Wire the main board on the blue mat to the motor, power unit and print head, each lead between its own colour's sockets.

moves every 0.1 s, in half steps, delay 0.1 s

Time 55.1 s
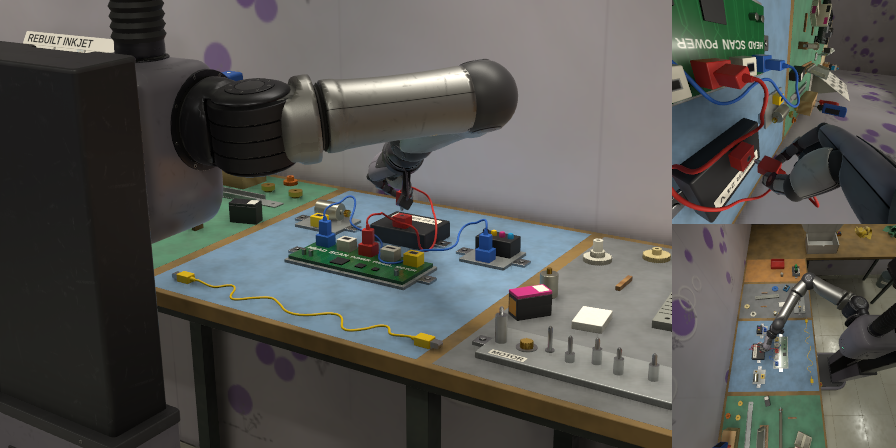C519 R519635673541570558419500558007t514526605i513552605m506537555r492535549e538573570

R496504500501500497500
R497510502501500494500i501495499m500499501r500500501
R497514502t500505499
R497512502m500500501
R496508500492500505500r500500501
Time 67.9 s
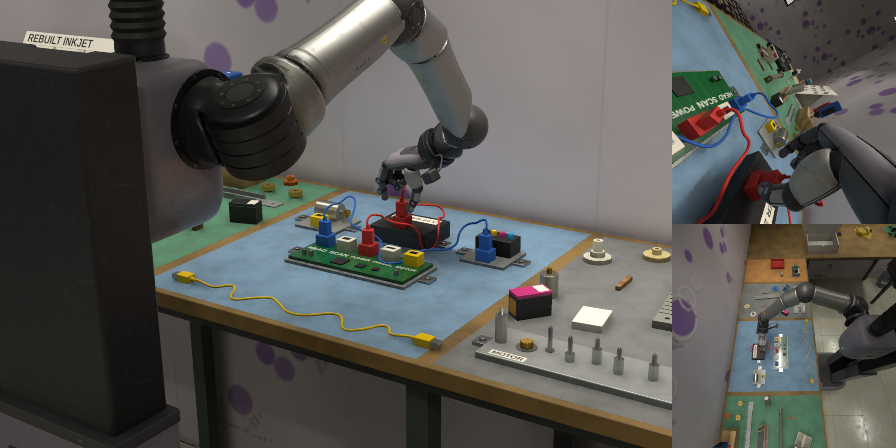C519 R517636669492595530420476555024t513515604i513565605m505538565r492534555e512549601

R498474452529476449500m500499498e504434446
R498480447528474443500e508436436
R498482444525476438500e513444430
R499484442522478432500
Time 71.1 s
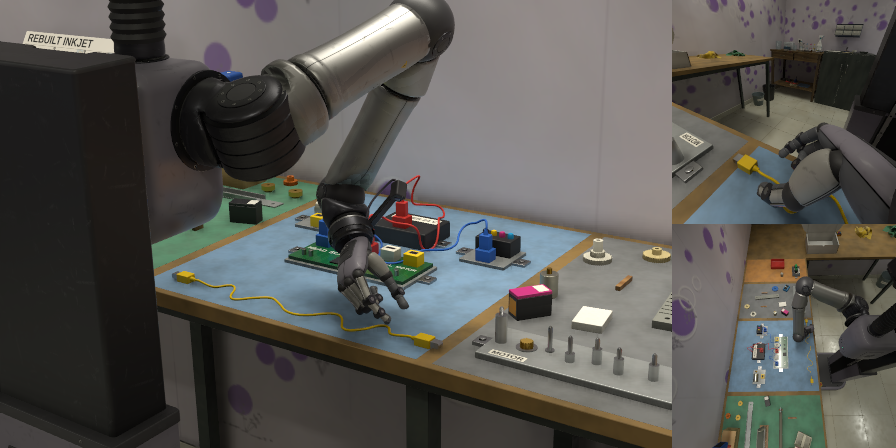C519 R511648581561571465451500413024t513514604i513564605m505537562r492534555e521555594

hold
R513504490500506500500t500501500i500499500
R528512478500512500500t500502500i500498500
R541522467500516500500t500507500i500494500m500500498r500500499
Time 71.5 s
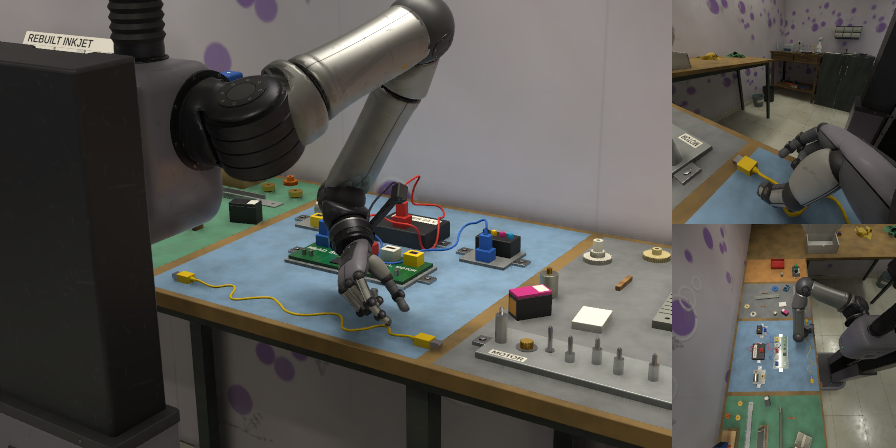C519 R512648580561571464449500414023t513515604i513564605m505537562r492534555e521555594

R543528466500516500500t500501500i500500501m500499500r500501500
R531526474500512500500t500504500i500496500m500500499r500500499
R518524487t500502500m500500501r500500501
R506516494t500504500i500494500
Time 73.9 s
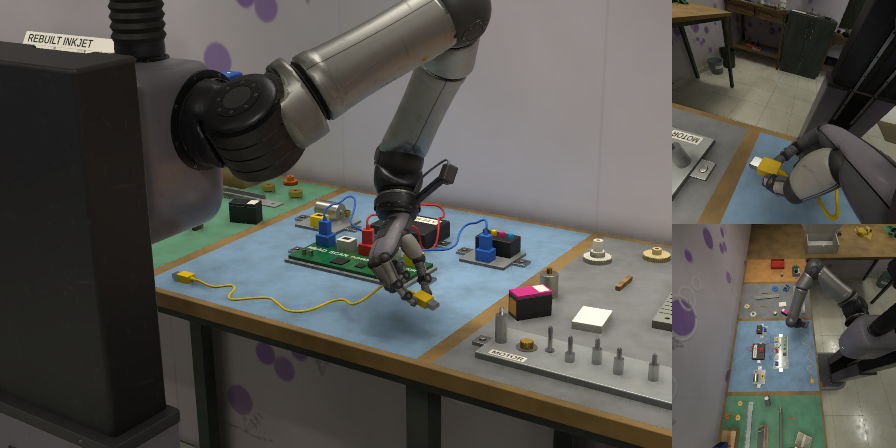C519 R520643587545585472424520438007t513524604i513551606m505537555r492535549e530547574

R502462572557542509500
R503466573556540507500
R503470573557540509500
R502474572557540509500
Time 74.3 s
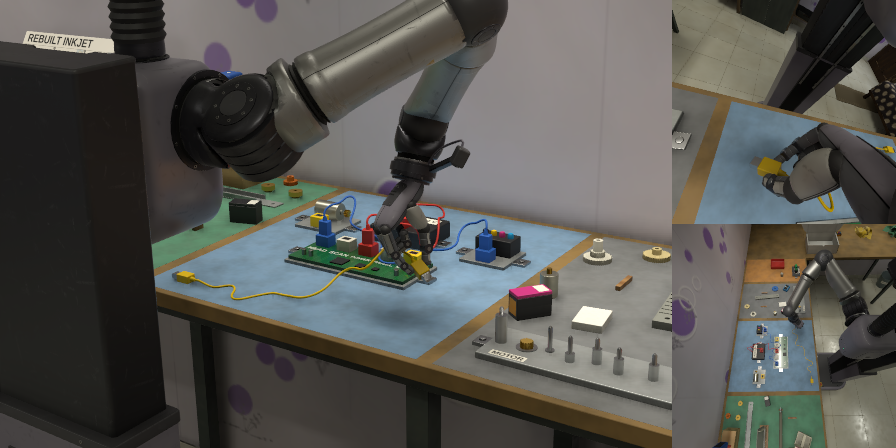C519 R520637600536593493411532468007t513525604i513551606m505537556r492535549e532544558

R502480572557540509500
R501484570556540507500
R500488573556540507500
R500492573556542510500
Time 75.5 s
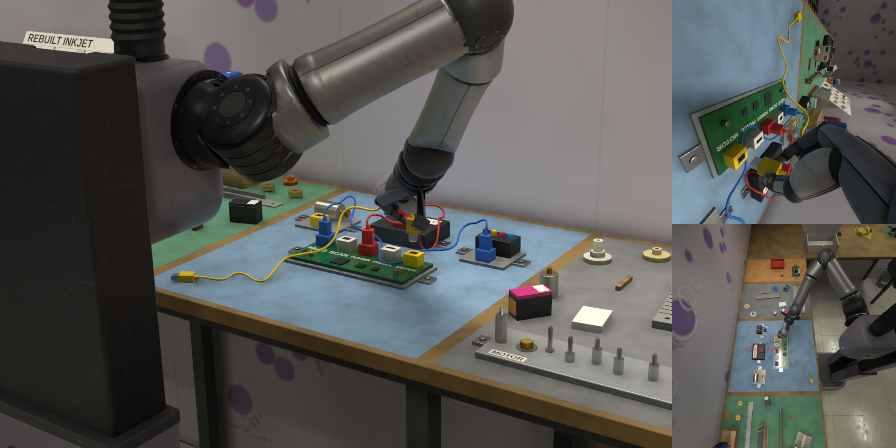C519 R521636638540574555417503556007t514525604i513551605m506538553r492536547e533545553

R501520509t501509498i501492498
R498514501504502500500t500506499i500495499m500500501
Rm500500502r500499501
Rt500505499i501493498r500499502
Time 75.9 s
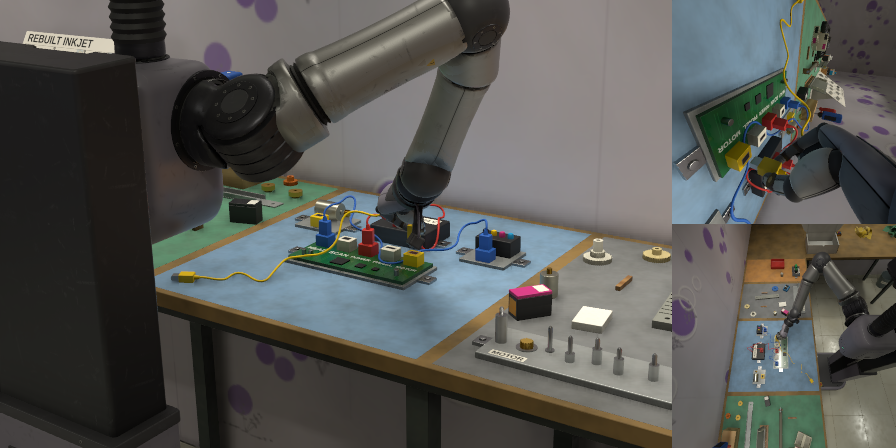C519 R521639640542571557420499560007t514525605i513552606m506537553r492536547e533546560

Rm500500502
hold
hold
R498504501500498500500
R499508503i501494498m500500501r500500501
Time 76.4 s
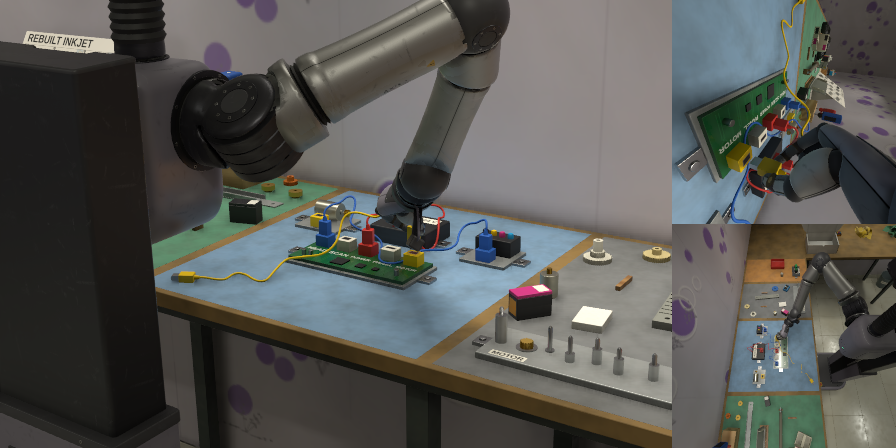C519 R521639640542570558420499560007t513525605i513551606m506537556r492535549e533547560

R499512503500498500500
R498510501498498501500
R497506502489498509500i501495499
R495502503478498518500
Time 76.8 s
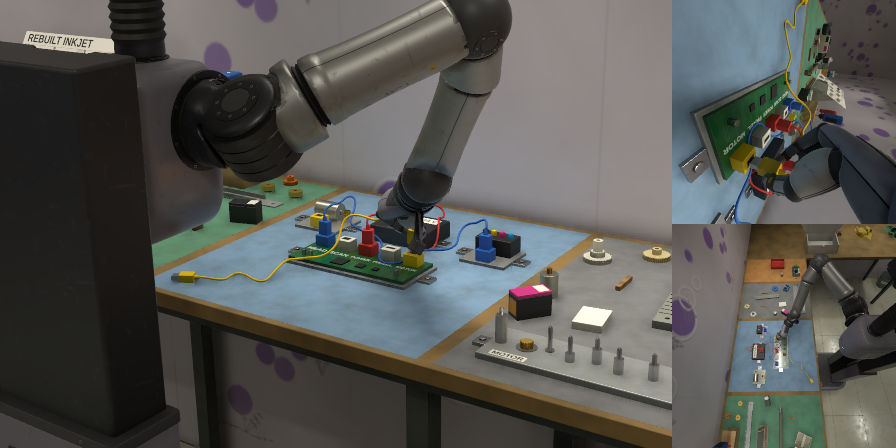C519 R521641640541570558419499559007t513525605i513551606m506537556r492535550e534548561

R498500504469500522500
R503498505465502524500e533594428
R508498502464502522500t501505499i500493498
R507498500465500524500
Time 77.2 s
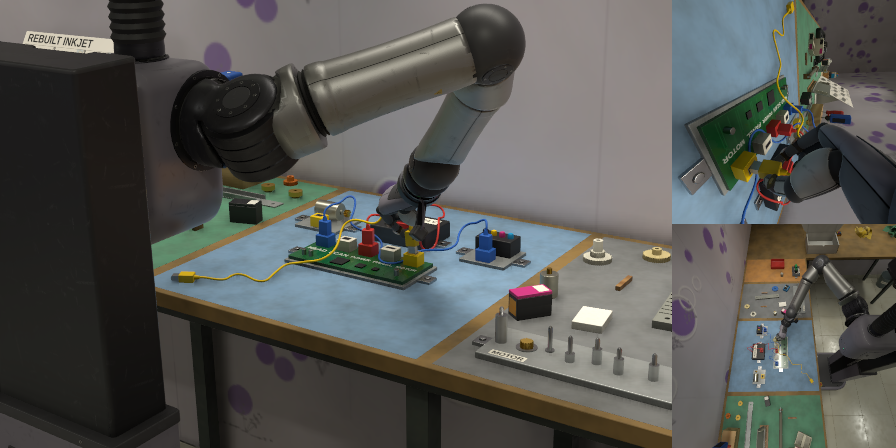C519 R521642641532583546419498559007t512525605i513552606m506537556r492535550e538557553

R503498501465500524500
R499498503466500526500
R499498506466500526500
R500498504466500526500
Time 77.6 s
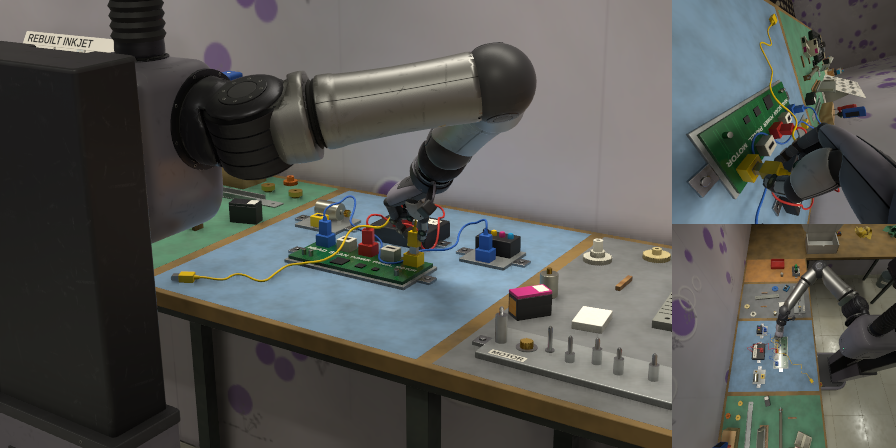C519 R522642640519594528420499559007t512525605i513551606m506537556r492535550e540565551

R500500504465500524500
R500500504469500522500
R499500503479500515500
R498500501489500509500
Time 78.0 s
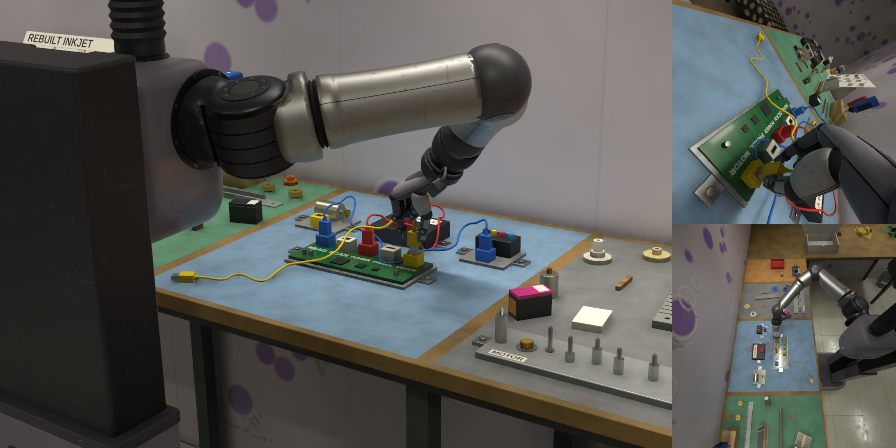C519 R522642640505600508420499560007t511525605i513551606m506537556r492535550e539566559

hold
Rt502506499i501492498
Rt502507498i501491497
R497500499502500499500t502510497i502488496
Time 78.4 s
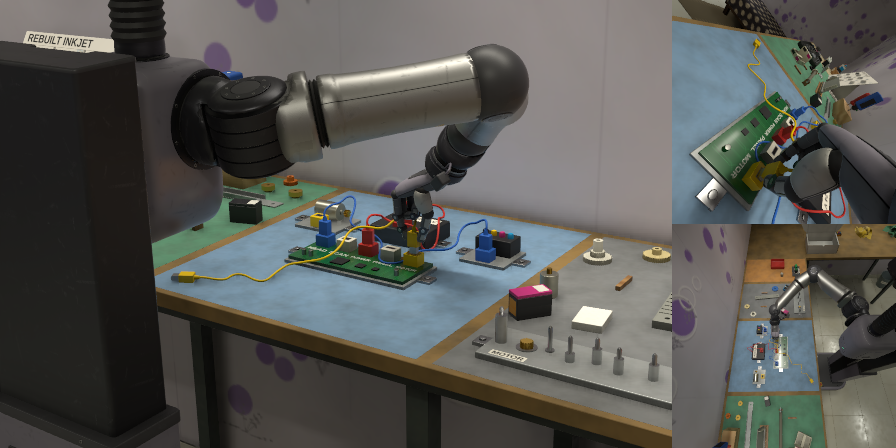C519 R522642640501600503420499560007t511525605i513551606m506537556r492535550e539567560

R496500498508506497500t503518494i503482493m500500499r500500499
R497502495517510497500t504526490i505474488m500500498
R497506495516512499500t504526490m500500498r500501498
R500510496511512503500m500500498
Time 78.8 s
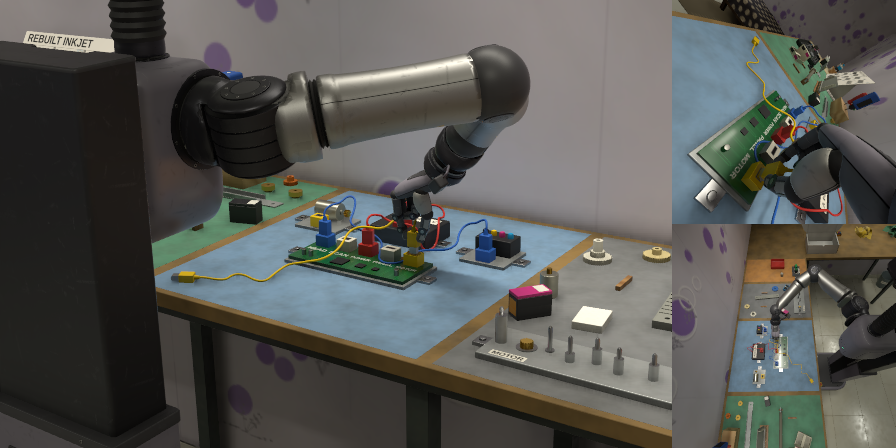C519 R521642640502600508421497562006t511525604i513550605m506537556r492535549e540567558

R502514499505512504500r500501498
R501516502503510505500i505474487
R501518502501504502500
R498518501499496498500
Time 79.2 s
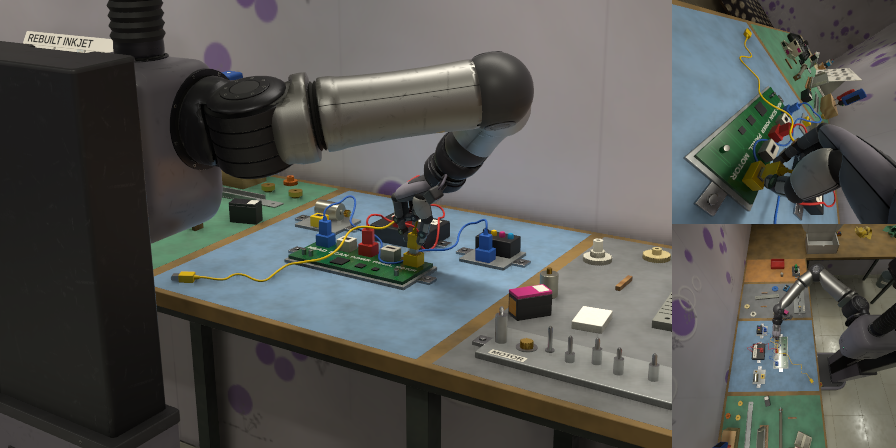C519 R521643640501599513426492566006t510525604i513549605m506537554r492537547e540569555

R497520499497492495500
R496522500495492496500
R500526500498502501500
R502528499501510506500
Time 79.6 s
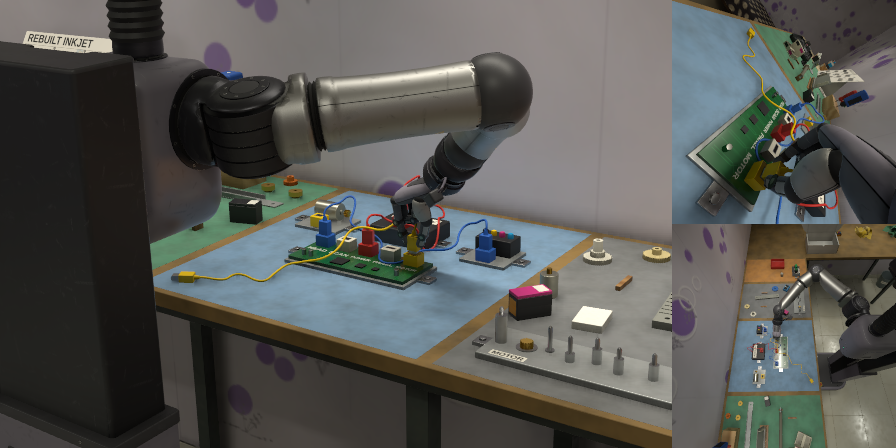C519 R521644640502599513424493565006t510525604i513549605m506537553r492537547e540569556

R503528501
R502524503499504503500
R501520502497498499500
R501520502497496499500
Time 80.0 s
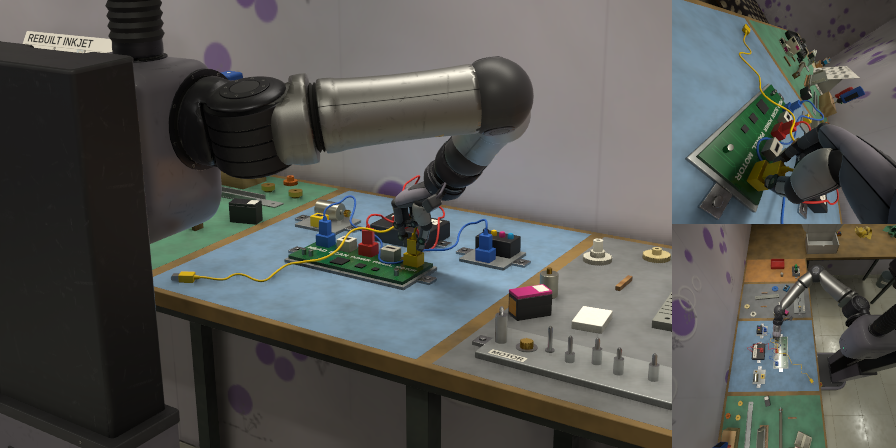C519 R521645640501599514427491568005t510525604i513549605m506537553r492537547e540570555

hold
hold
R500520500498498501500
hold
hold
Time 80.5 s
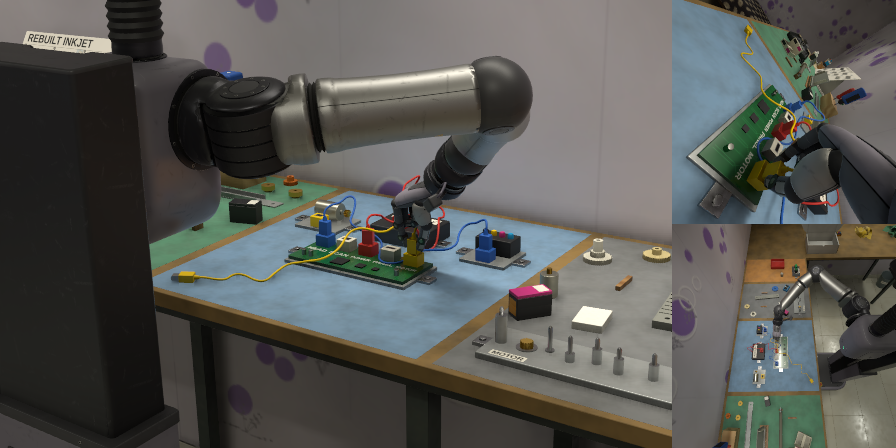C519 R521645640501599514426491566006t510525604i513549605m506537553r492537547e540570556

R500510500
R498504501i505475488m500500499
R498502501t504519493i503483492m500500501r500499502
Rt503504498i501499498m500500504r500498505
Rt502494500i499511500m500500506r500499506
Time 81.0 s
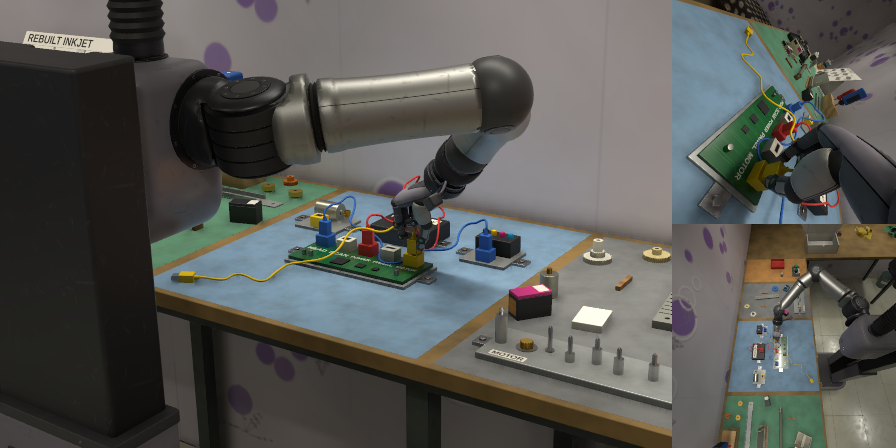C519 R521645640501599514425491566006t510525604i513549605m506538553r492536548e540570555

Rt502492500i499512500m500499504r500499505
R498502501t502492500i499512500m499500504r500499504
Rt501496500i500505500m499500504
Ri500501500m499500508
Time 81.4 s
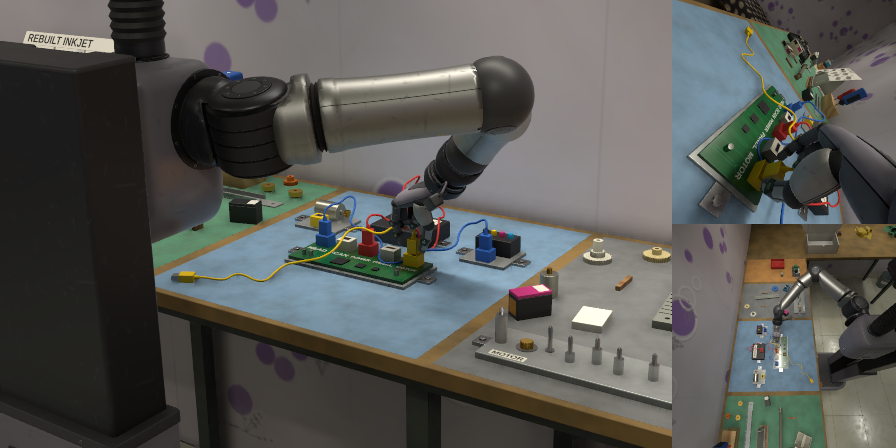C519 R521645640501599513425491566018t512518604i513561605m506537558r492534554e540570555

R498500501t500498500i500501500
R494494499m500501506e500502493
R490486495e500498486
R479472489498502501500
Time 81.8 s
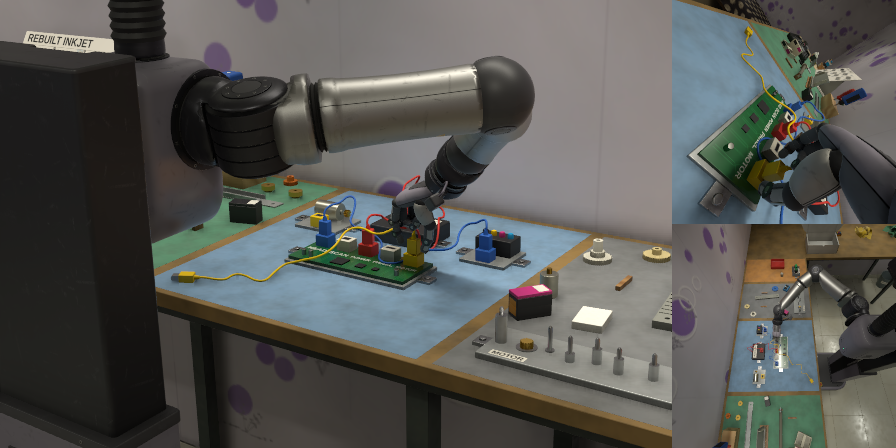C519 R521645640500599514425491566022t513516604i513564605m505536563r492534555e540570555

R467460485498506504500m500501503
R444458485494516513500m500501499
R422460488490528525500m500500497
R396470492484540536500
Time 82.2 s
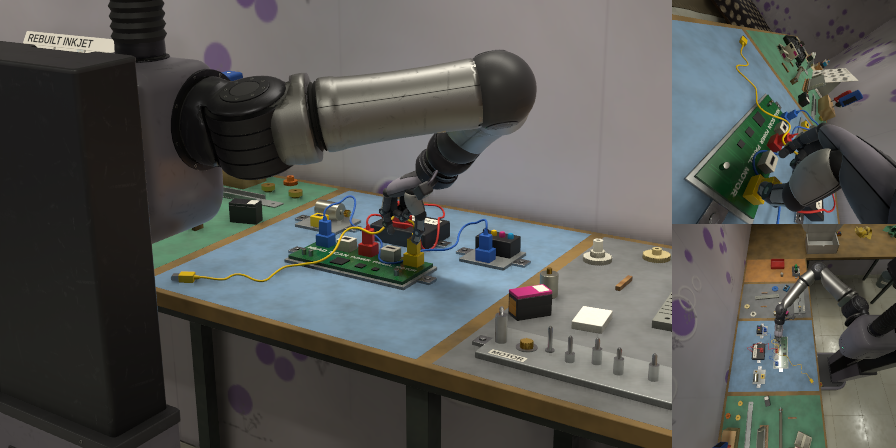C519 R516639638498599512428490569023t513515604i513564605m505537566r492534555e540567552

R379478495484548543500
R369490497482552547500m500499499
R366498496481552549500
R366510496481552549500m500500499
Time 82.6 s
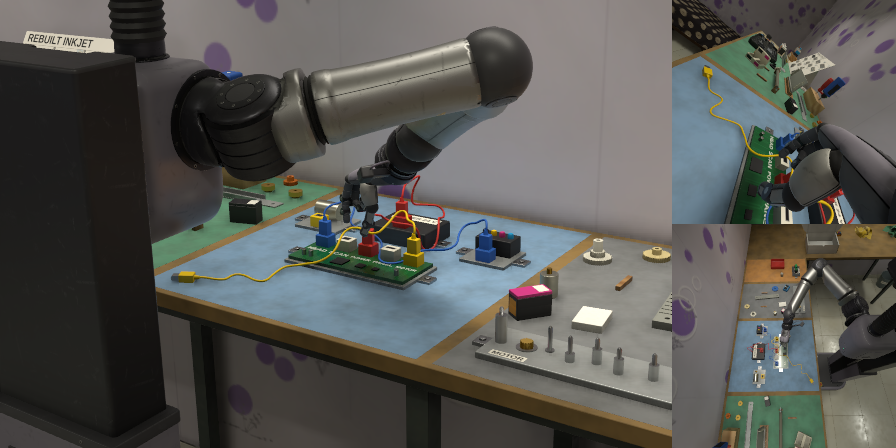C519 R497635636478597506452483586023t513515604i513564605m505537563r492534555e539560554

R368520495480554548500
R369532494480554548500
R371542493482554547500
R374548494483552544500
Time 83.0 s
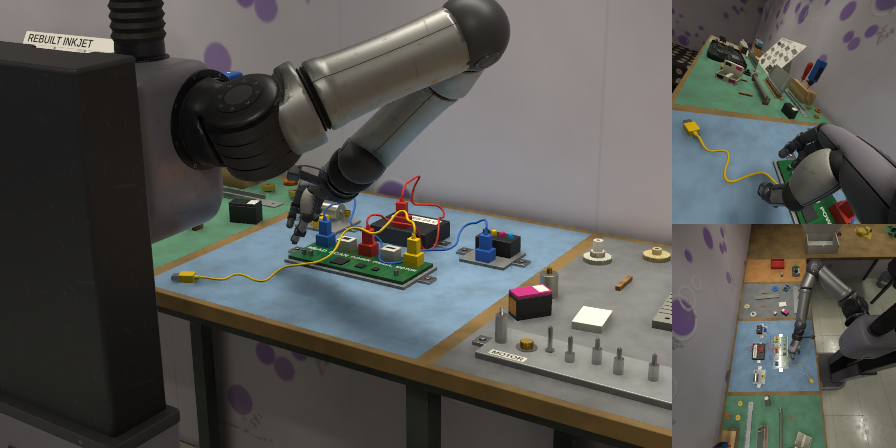C519 R473638636452588506486486598023t513515604i513564605m505537562r492534555e534553570

R381550494483550541500
R404542496486540535500
R430532497491528524500
R461516498497516514500
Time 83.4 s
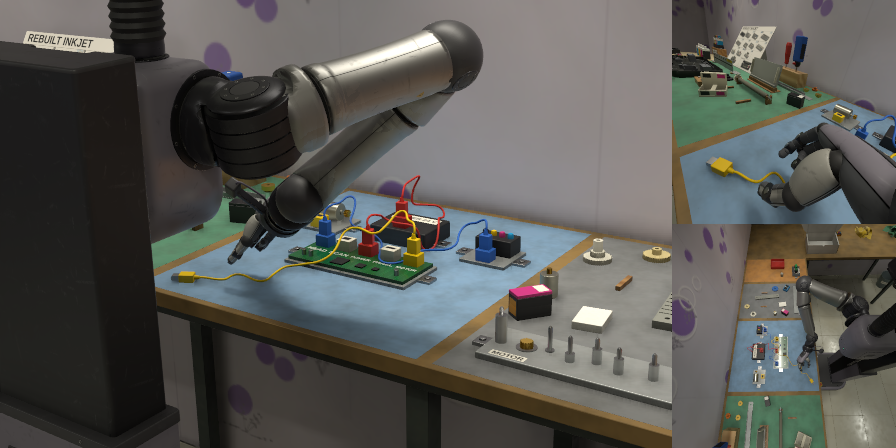C519 R452646635435574514518497598023t513515604i513564605m505537562r492534555e529565588

hold
hold
R498500501
hold
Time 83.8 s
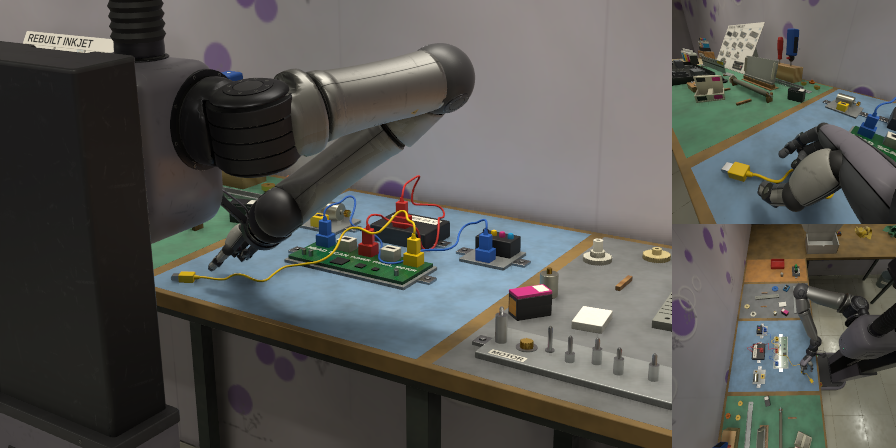C519 R447648634431571518525500597023t513515604i513564605m505537562r492534555e527571591

R496502500500498500500t500502500i500497500
R479506504500492500500t500504500i500496500
R460512508500486500500t500502500i500498500
R445520513500480500500t500502500i500498500
R441528515500480500500t501506499i501493499m500500498r500500498
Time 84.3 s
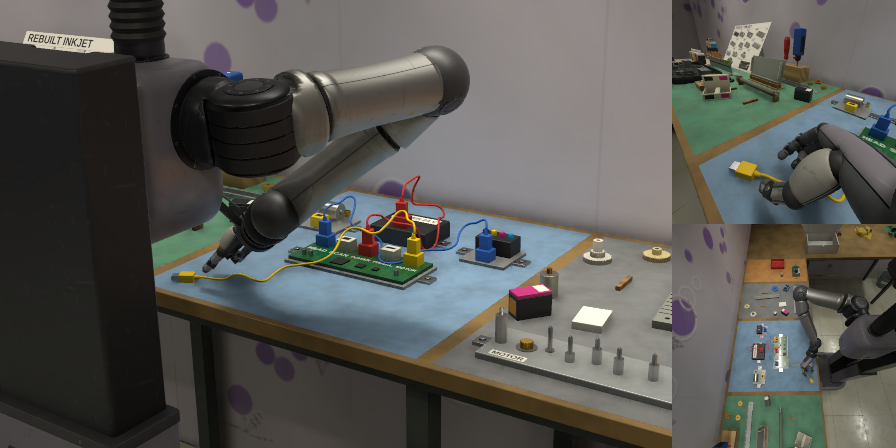C519 R443649635431571514520500598019t513518604i513561605m505537562r492534555e526572593

R454530512500484500500t500501500i500499500m501500500r499500500
R473526505t500504500i500495500m500500499r500500499
R489518502t499502501i499498501m500500501r500500501
Ri500497501
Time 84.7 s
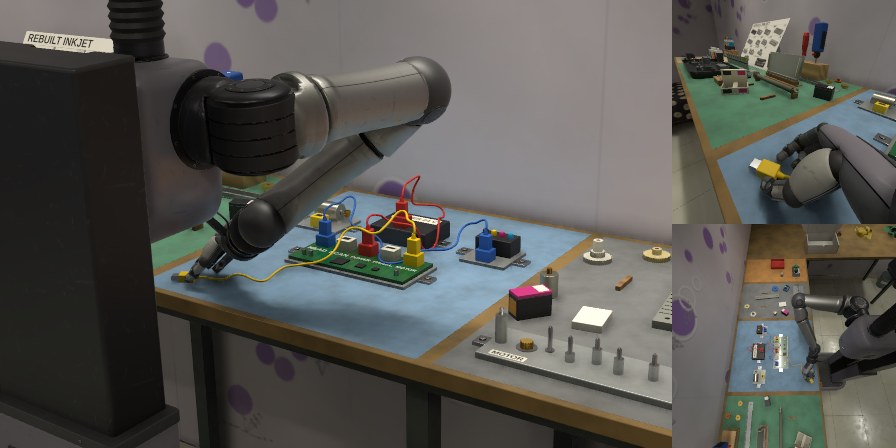C519 R436654637429570508511500599013t513521604i513557605m505537561r491534555e521577599

Rt500503500i500496500
Rt500504500i501494500
R498502501t499504500i500493500
Rt499504500i500494500
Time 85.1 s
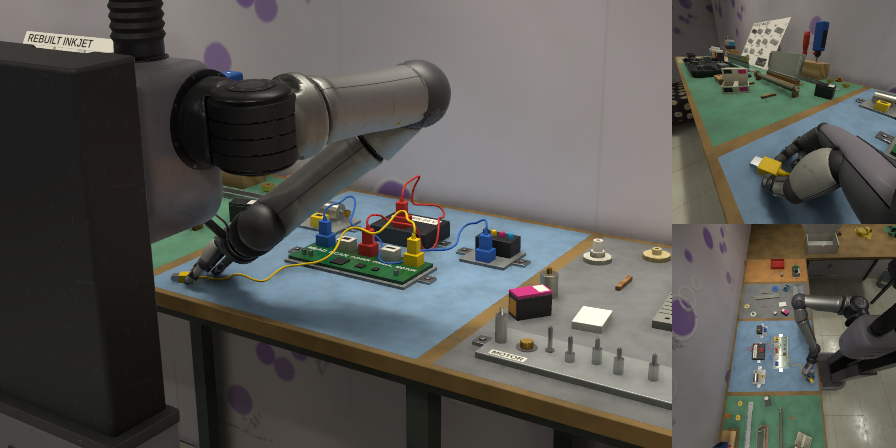C519 R436655637429570508511500599008t513524605i513553606m505537562r491534555e521578600

Rt499504499i500496498
Rt500508497i501492496m500500498r500500498
Rt501512496i502489495m500500497
Rr500500497
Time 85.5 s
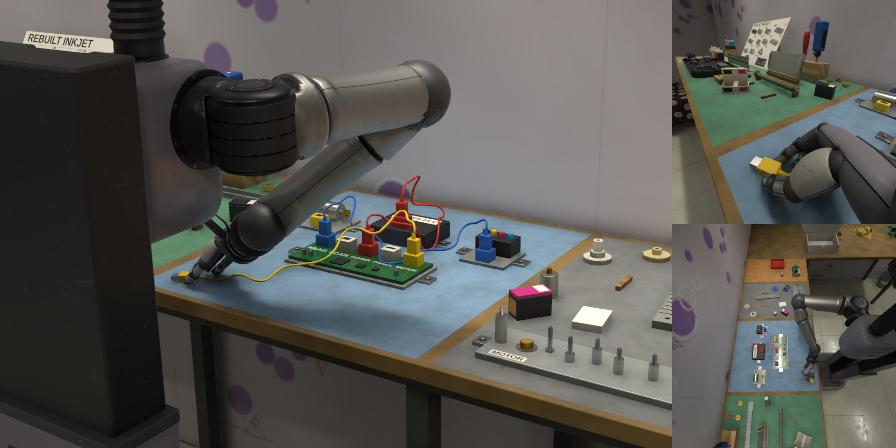C519 R436655637429570508511500599007t514524604i513550605m505537561r491534554e521578600

Rt500511497i502490497m500500497
R498498501r500500498
R498490501501500497500m500500497r500500498
R500478504501498494500t499510497i501492497r500500498
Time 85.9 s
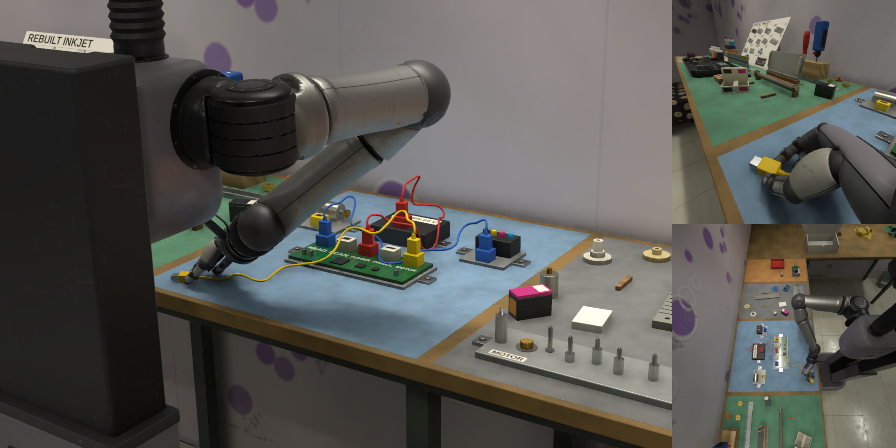C519 R436655637430570508511500599007t514525604i514550605m505537558r491534552e521578600

R511460517506494487500t500506499i500495499m500500497r500500498
R522444531510488478500t500505499i500496499r500501498
R535432549516480464500m500500499r500501499
R546428563520474452500m500500501
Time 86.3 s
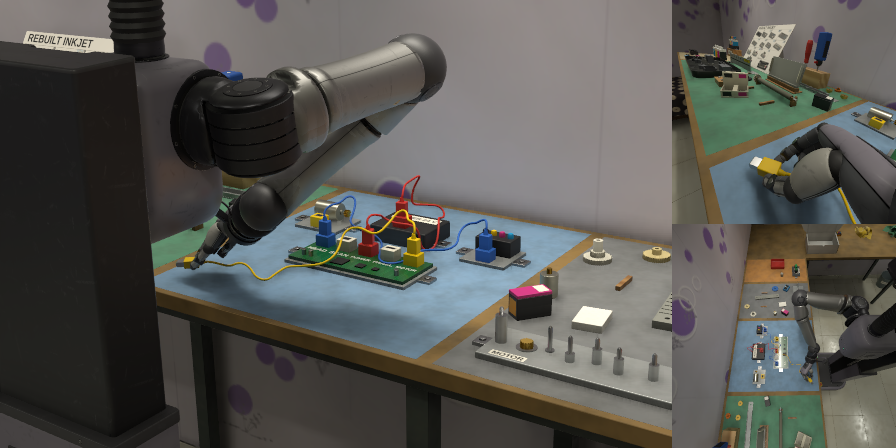C519 R438648640436576508507495600007t513525604i513551606m505537555r491534549e519569601

R552430572523472446500t501505499
R555434574523470443500
R554440572523470443500
R555448574523470443500
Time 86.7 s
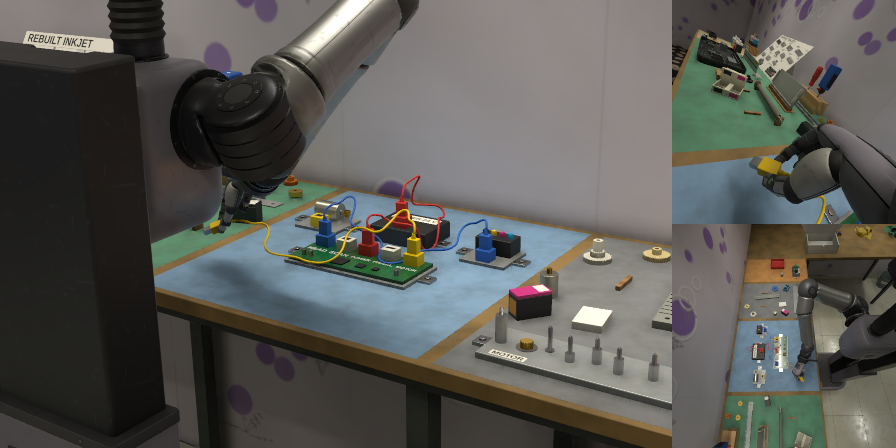C519 R448637652461591510486483598007t513524604i513551606m506537556r491535549e510546600

R554458572523470443500r500500501
R555468574523472443500
R554478572523472443500t501506498i501494498
R554488572523470443500t501507498i501493498m500500499r500501499
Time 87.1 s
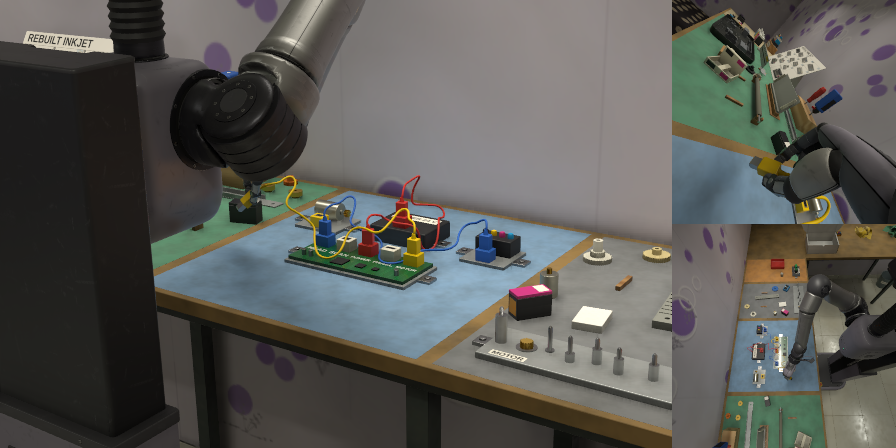C519 R459630665491598520462478590007t513524604i513551606m506537556r491535550e499534599

R554498572523470443500t501508498i501492497
R556508571523470443500t500509498i501491497m500501498r500501498
R556516571525470442500t501511497i502490496
R555524569523470443500i502490497
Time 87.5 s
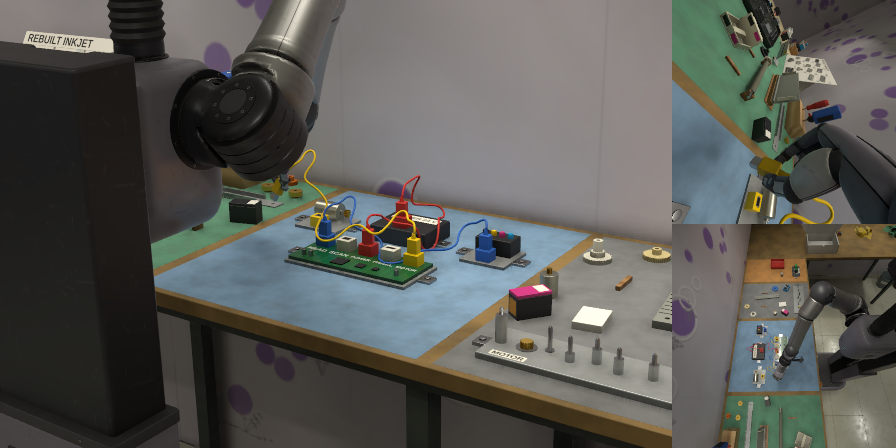C519 R470630679519592534440483578007t513525604i513551605m506538554r491536548e491533602

R552530569524470445500m500500499r500500499e481548538
R549534564522472449500e499556536
R542538552519478458500e510558531
R529538536513486471500e510550524
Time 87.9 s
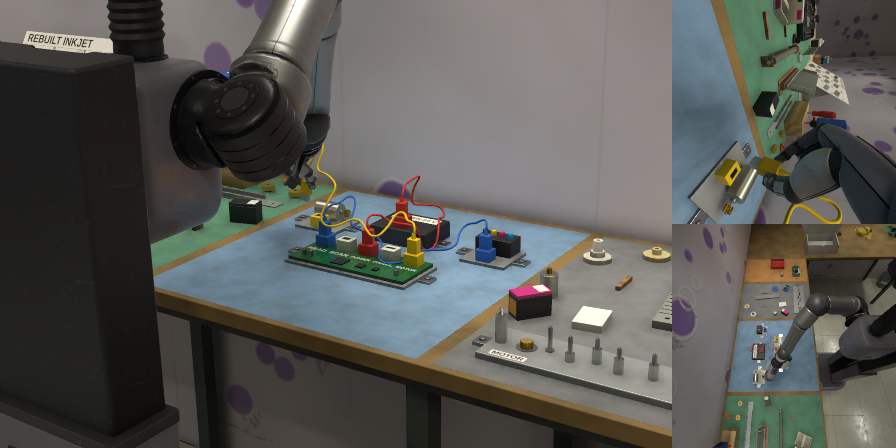C519 R480635691539577551424495564007t513525604i514551605m506538553r491536547e487541609

R516534518508492483500e512540516
R507524507t501507498i501493498e512528509
R503512501t500504499i500496499m500500501r500500501
Rm500500502
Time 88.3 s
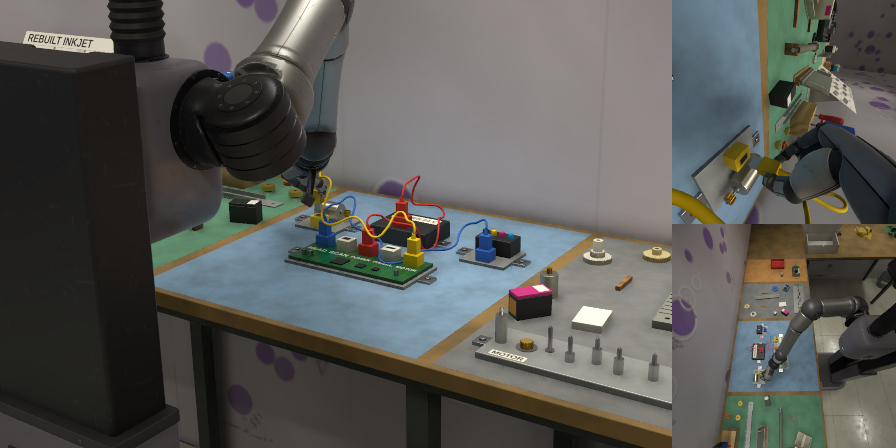C519 R483640695544570557420501560007t513525604i514551605m506538553r491536547e489548612

Rr500499502
R497500499m500499502
hold
hold
R499504498501498502500
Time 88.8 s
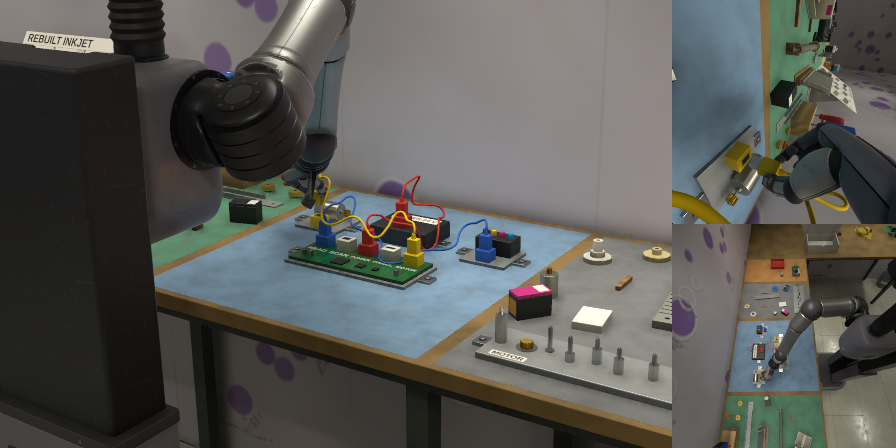C519 R483641695544570557420500560007t513525604i513552606m506537556r491535549e490549613

R501510497502496503500m500500501r500500501
R502512499t500504499
R502512499499498506500
R498506501489498512500r500500501
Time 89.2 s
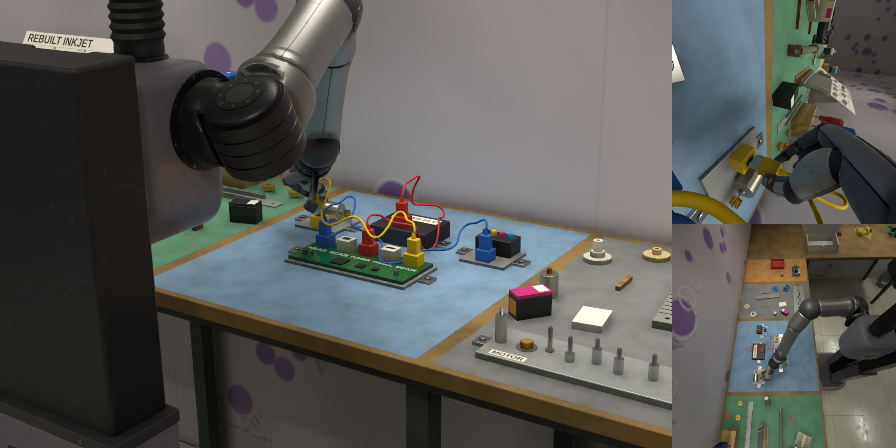C519 R483642695541570558419499559007t513525604i513551606m506537556r491535550e492551612

R498502501478500518500
R502498503472500522500
R502498503467500523500
R504498502465500524500
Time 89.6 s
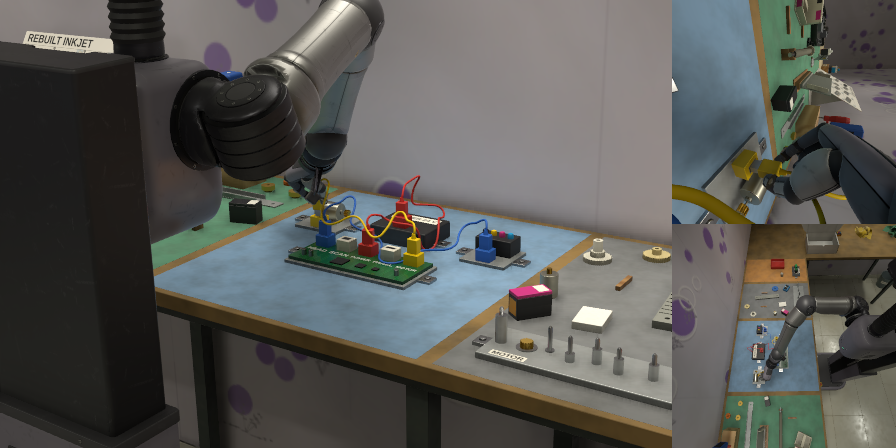C519 R483643695533581549419498559007t512525604i513551606m506537556r491535551e499554611

R504498502465500524500
R505498504466500526500
R504498502466500526500
R504498502466500526500
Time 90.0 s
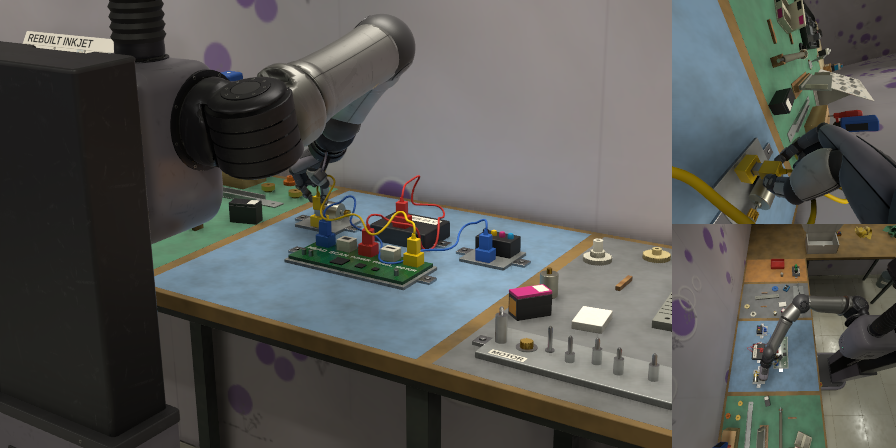C519 R483643695521593531420498560007t512525604i513551606m506537556r491535551e509564608

R501500502466500526500
R499500503465500524500
R499500503467498523500
R498500501477498516500i501494498
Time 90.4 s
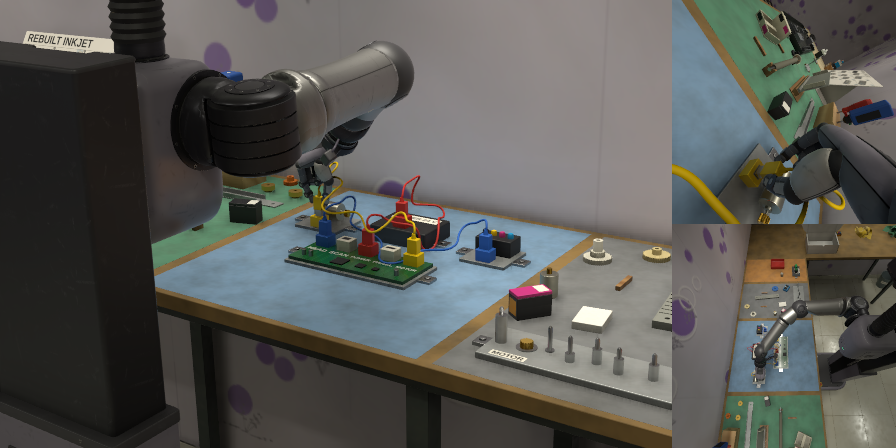C519 R484643695506599511420498560007t512525604i513552606m506537556r491535551e509573609

Rt501505499i501493498r500500499
Rt501506499m500500499
R498500497498500501500t501507499i501492498m500501498r500500498
Rt501508498i501491497r500501498
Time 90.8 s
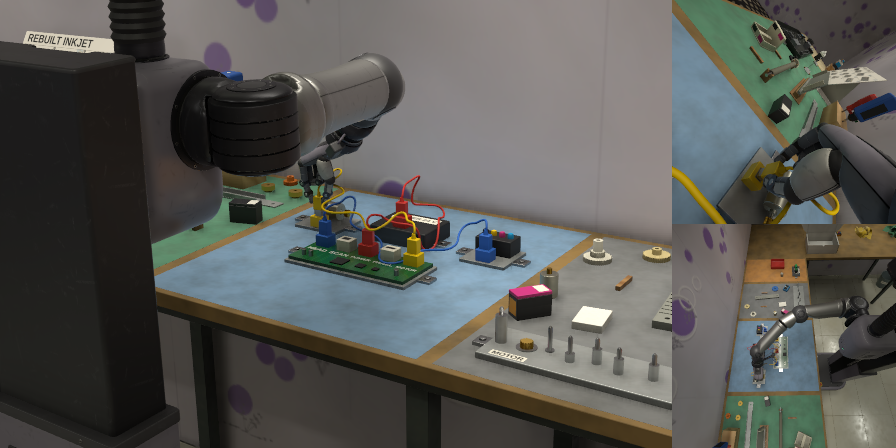C519 R483643695501600504420498560007t512524604i513551605m506537556r491535550e505577612

Rt502509498m500501498
Rr500501498
R499500498502502499500t502511497i502489496r500500499
R497502499505504497500t503519494i503481493
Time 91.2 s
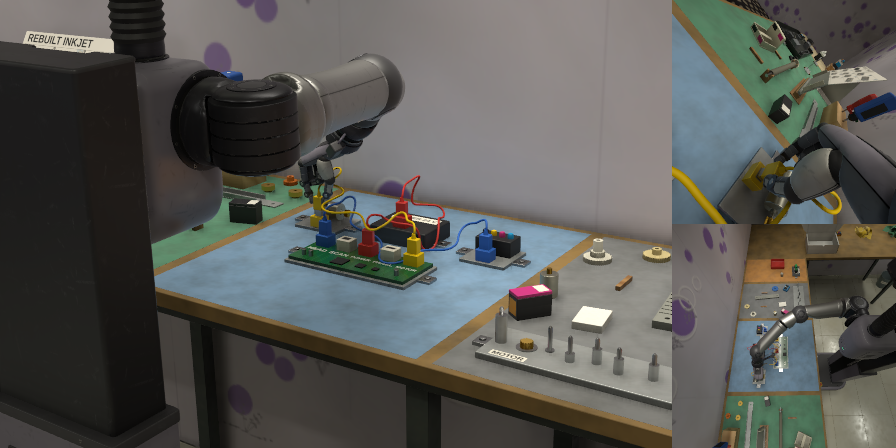C519 R483643695500600503420498560007t511525604i513550605m506538554r491536547e505577612

R499504498510508496500t504525490i505476489
R498508497509508499500
R499510498507510500500t504525490
R500514500505510504500i505476488m500500499
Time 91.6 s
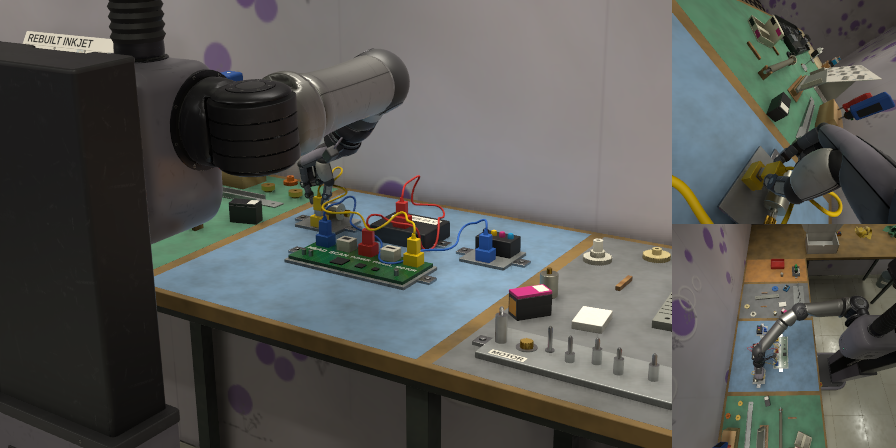C519 R483644695502600508422496563006t512525604i513550605m506538553r491536547e508576610

R500516500505510504500t504525490
R500520500502504503500
R497522499497496499500
R496522500495492496500
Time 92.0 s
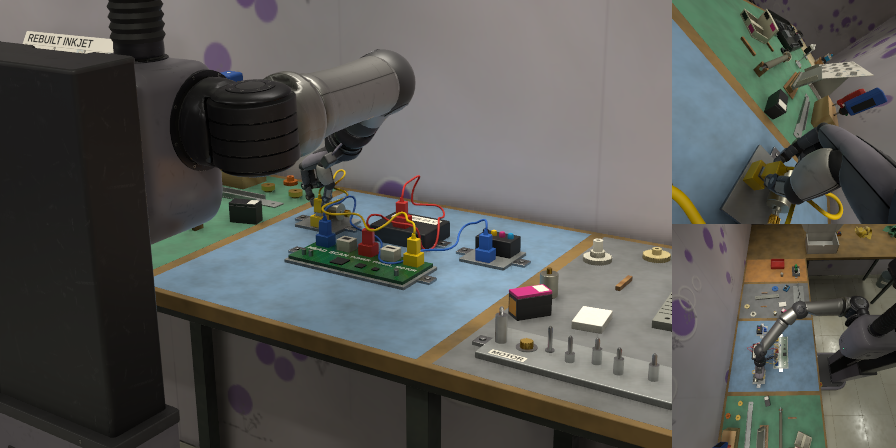C519 R484645695500599511425493566006t511525604i513549605m506538553r491536547e509576609

R496526500495492496500
R497528499500502500500
R500532500503510505500
hold
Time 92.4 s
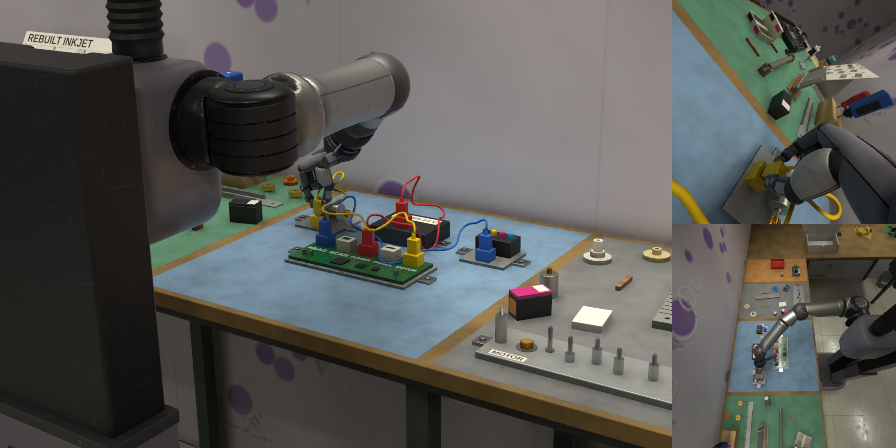C519 R483646695501599510424494565006t511525604i513549605m506538552r491536547e508577610

R501530502498504501500
R499522503497498499500
R499522503497494499500
hold
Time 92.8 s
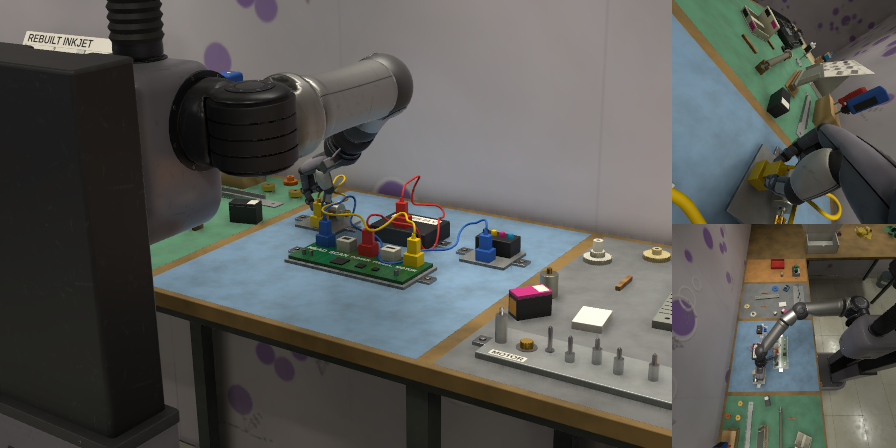C519 R483647695501599511426493567006t511525604i513549605m506538552r491536547e509577609

hold
hold
R498512501
R498504501
Rt503518494i503484494m500500502r500500501
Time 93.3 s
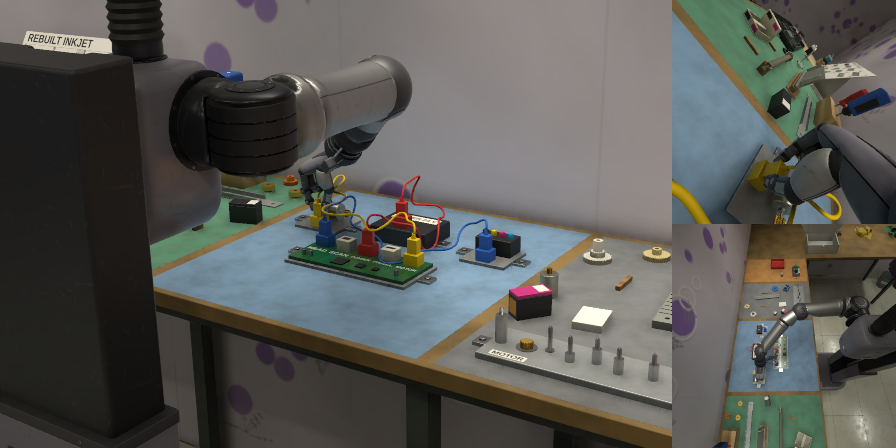C519 R483647695500599511425493565006t511525604i513549605m506538552r491536547e509578609

R498504501t502504499i500500499m500499506r500498505
Rt501494500i499511500r500498507
Rt501492500i498512500m499499508r500499505
R498504501t501492500i499512500m499500507r500500504
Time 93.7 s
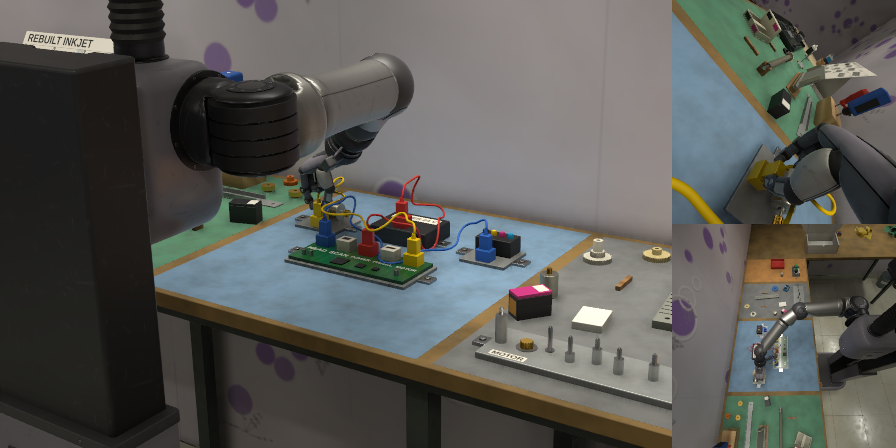C519 R483647695500599510425494565009t512523604i513552605m506537556r491534552e509577609

Rt501496500i500505500m499500507
Ri500501500
Rt500499500i500500501m500501504
R494496499m500502503
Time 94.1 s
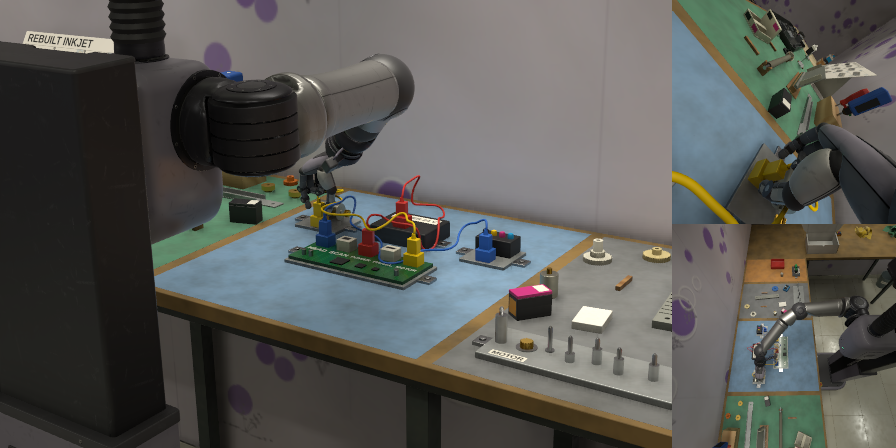C519 R484647695500599510424493565020t513517604i513563605m505535562r491534555e509577609

R492490495
R492488495
R493492497
Rm500501501e480470513
